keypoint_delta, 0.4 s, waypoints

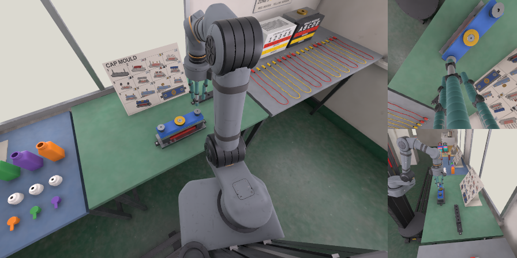R 17 526 512, 2 100 -1, -92 1 -40, 42. Base. Head -8 57. Camera 744, 0 84 55, 100 0 0

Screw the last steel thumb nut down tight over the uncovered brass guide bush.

done
